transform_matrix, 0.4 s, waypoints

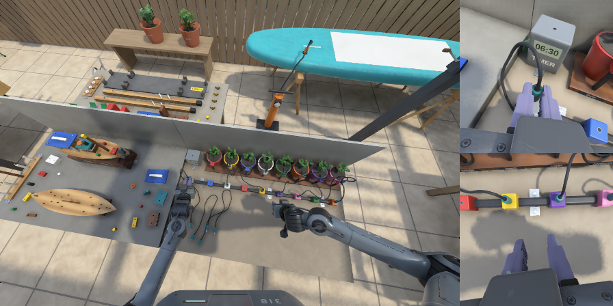R 297 -240 143, 34 0 -94, 0 -100 0, 30. L 438 236 96, 85 6 -52, 7 -100 0, 13. Base. Head 0 66. Camera 219 0 955, 41 0 -91, 0 -100 0
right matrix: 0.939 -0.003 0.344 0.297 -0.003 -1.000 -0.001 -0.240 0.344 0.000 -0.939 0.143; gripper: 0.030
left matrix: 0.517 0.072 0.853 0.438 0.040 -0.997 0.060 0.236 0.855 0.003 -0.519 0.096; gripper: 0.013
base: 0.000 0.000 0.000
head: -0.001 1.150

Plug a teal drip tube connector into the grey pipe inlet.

right matrix: 0.939 -0.003 0.345 0.297 -0.003 -1.000 -0.001 -0.240 0.345 0.000 -0.939 0.143
left matrix: 0.498 0.072 0.864 0.440 0.038 -0.997 0.061 0.236 0.866 0.002 -0.500 0.093; gripper: 0.000
